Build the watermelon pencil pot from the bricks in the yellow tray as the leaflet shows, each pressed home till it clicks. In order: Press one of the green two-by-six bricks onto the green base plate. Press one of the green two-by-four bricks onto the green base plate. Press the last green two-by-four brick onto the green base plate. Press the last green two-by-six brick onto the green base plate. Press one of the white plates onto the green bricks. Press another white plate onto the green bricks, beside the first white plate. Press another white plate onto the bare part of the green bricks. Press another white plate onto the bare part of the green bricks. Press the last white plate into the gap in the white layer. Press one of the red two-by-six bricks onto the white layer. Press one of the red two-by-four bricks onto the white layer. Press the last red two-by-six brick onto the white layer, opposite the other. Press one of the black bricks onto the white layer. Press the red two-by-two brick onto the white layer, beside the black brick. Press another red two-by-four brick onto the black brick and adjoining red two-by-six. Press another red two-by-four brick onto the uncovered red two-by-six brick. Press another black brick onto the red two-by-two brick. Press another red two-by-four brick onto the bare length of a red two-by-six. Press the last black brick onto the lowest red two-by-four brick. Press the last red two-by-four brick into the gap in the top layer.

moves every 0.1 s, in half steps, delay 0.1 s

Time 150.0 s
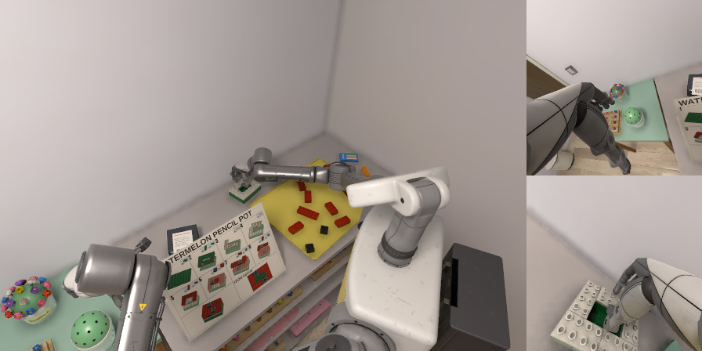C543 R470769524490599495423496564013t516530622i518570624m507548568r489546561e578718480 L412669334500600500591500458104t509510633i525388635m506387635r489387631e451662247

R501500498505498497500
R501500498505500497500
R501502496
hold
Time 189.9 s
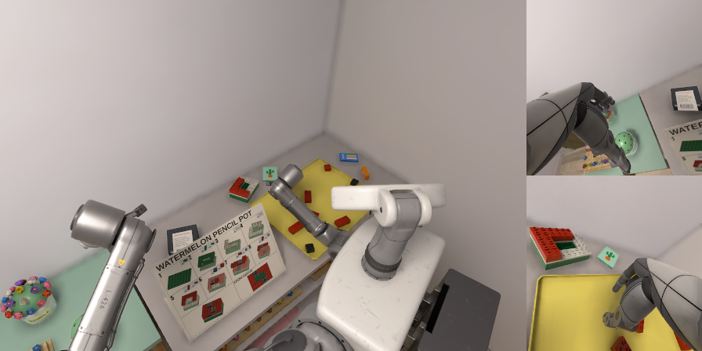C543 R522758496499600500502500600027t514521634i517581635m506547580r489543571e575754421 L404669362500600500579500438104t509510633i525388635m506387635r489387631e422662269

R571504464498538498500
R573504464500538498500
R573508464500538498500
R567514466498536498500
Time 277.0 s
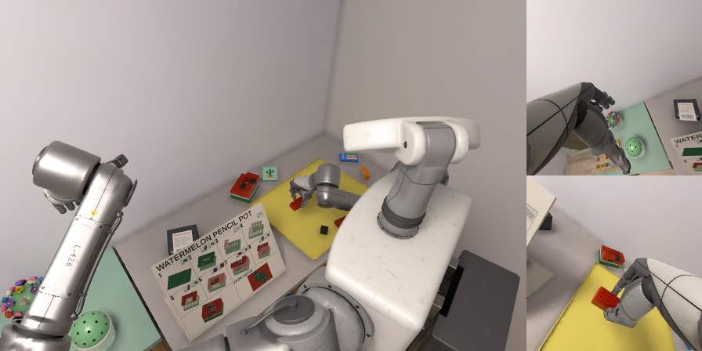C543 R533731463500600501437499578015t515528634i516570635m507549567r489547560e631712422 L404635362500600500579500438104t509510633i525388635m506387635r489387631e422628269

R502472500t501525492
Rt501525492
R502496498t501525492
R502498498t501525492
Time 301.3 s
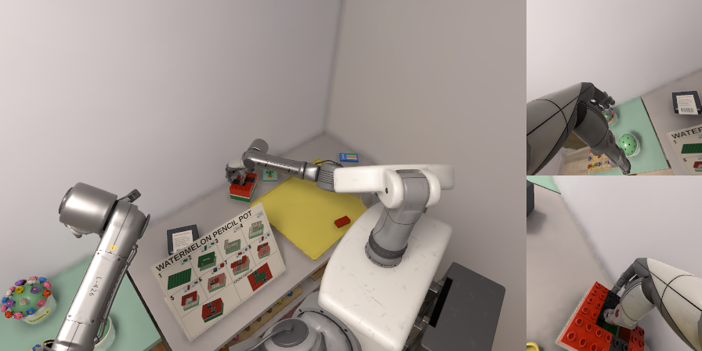C543 R466761519499600500404499529018t515526634i518572636m507548568r489547560e564704465 L403658363500600500579500438104t509510633i525388635m506387635r489387631e422651269

R502486498t499495500i499507500m500499504r500499503
R502472498i498507499m500499507r500497506
R502450498t500498500i499504499m500498508r500497507
R502428498i499501500m500500507r500498507
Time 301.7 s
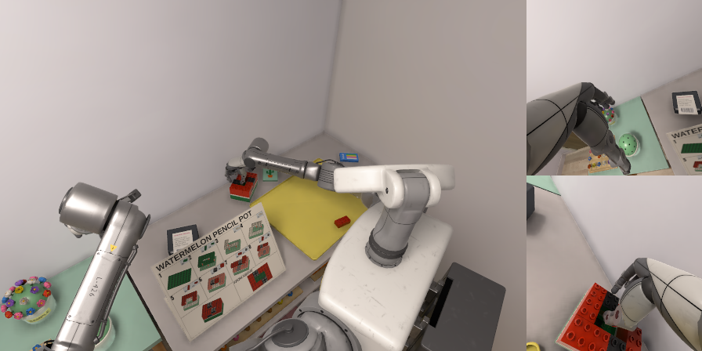C543 R466758519499600500404499529024t514522634i517578636m507547572r489545563e565704466 L403657362500600500579500438104t509510633i525388635m506387635r489387631e422651269

R502420498m500500505
R502424498r500500503
R502442500
R500462498
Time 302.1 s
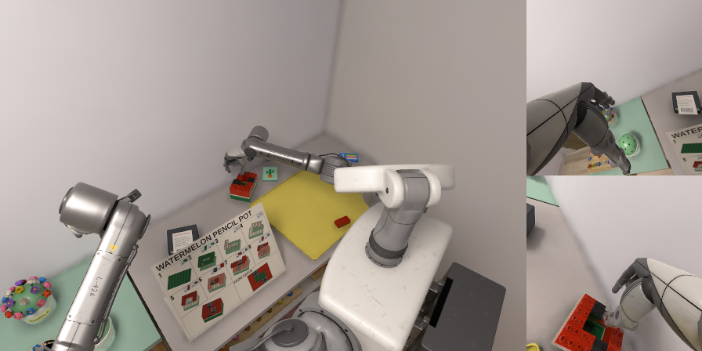C543 R466743519499600501404499529025t514522634i516579636m507547579r489543570e567699469 L404657362500600500579500438104t509510633i525388635m506387635r489387631e422651269

R502482498m500500501
hold
hold
hold
hold
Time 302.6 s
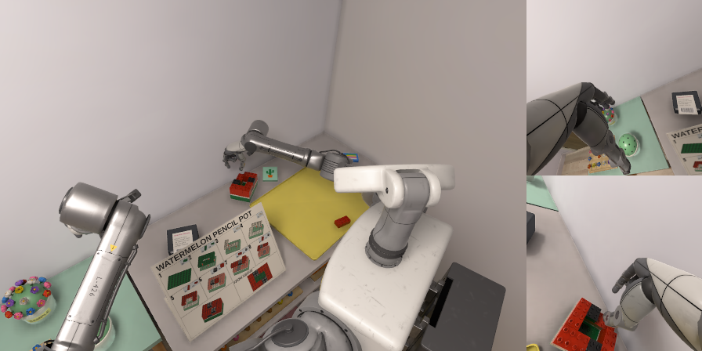C543 R466738519499600500404499529025t514522634i516579636m507547580r489543571e568697470 L404657362500600500579500438104t509510633i525388635m506387635r489387631e422651269

R502504498 L502502498
R502516498e492516500 L502516498e498520506
R502532498e492532500 L502534498e498538506
R502542500e492540500 L502542500e498546506
R500540500e490540498 L502540500e498544506
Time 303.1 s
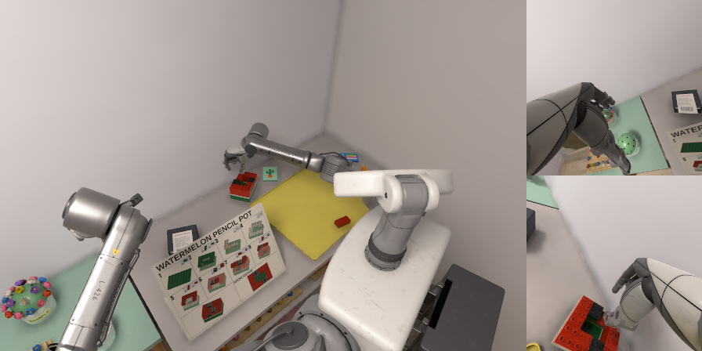C543 R466742519499600500404499529025t514522634i516579636m507547580r489543571e568701470 L404662362500600500579500438104t509510633i525388635m506387635r489387631e422655269

R502530498e492534500 L504530498e498536506
R504514498e492518500 L504514498e498520506
hold
hold
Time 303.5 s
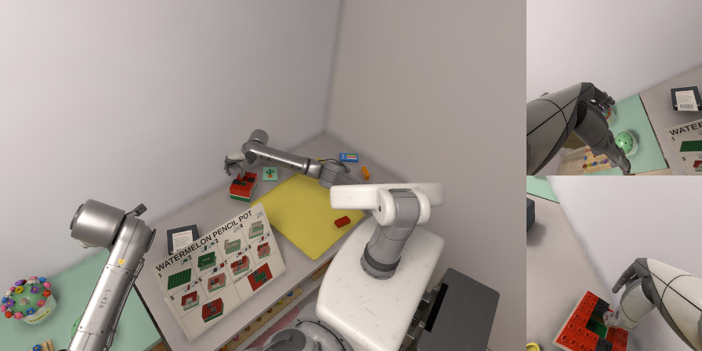C543 R466749519499600500404499529025t514522634i516579636m507547580r489543571e568708470 L404669363500600500579500438104t509510633i525388635m506387635r489387631e422662269

L502500498
hold
Rt500499500i500501500
R508498496500496500500t500498500i500502500
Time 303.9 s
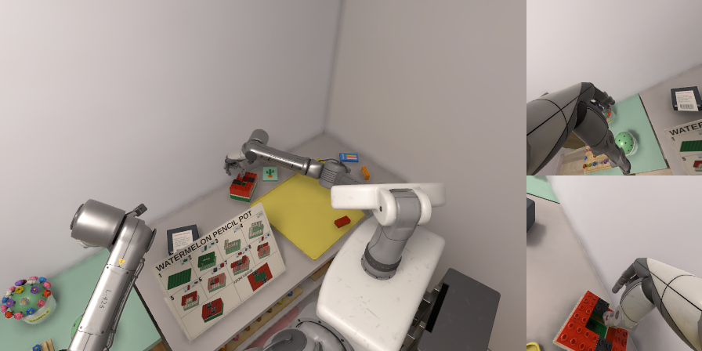C543 R466749519499600500404499529025t514522634i516579636m507547580r489543571e568708470 L404668363500600500579500438104t509510633i525388635m506387635r489387631e422662269

R516498492500492500500
R534500485500484500500
R551502479500474500500
R563504476500466500500
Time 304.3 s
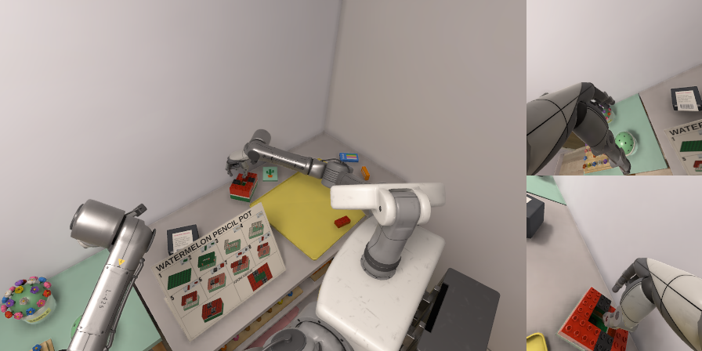C543 R470749518499600501403499523027t514521634i516581636m507547580r489543571e572708471 L403669363500600500579500438104t509510633i525388635m506387635r489387631e422662269

R567504474500462500500
R569504472498462500500
R571504472498462500500
R571504472498460500500
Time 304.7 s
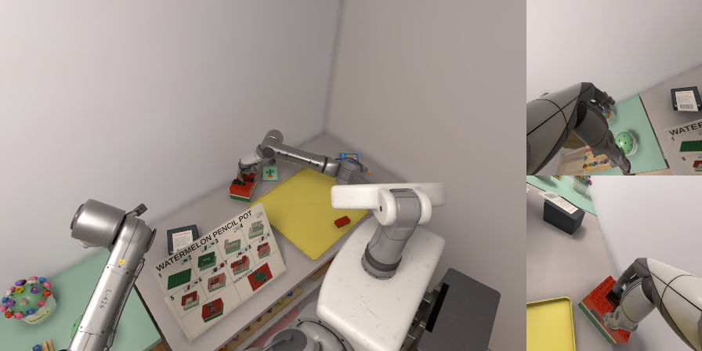C543 R484750512499600501400499496027t514520634i516581636m507547580r489543571e586708473 L404668363500600500579500438104t509510633i525388635m506387635r489387631e422662269

R571504472498460498500
R571504472498462498500
R569504472498462500500
R569504472498462500500
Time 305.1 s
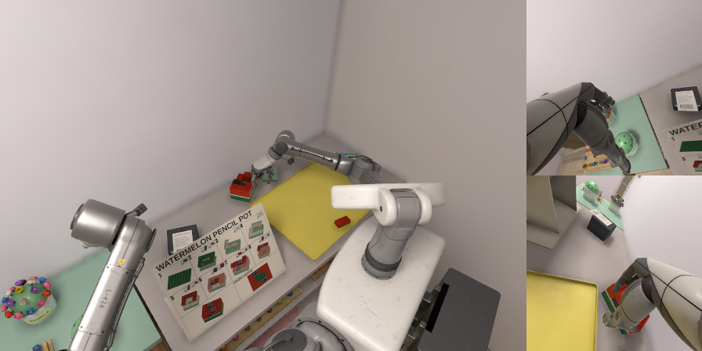C543 R499752506499600501405500467028t514520634i516581636m507547580r489543571e598706473 L404668363500600500579500438104t509510633i525388635m506387635r489387631e422662269

R571504472498462498500
R571504472498462498500
R569504472498460500500
R569504472498460500500
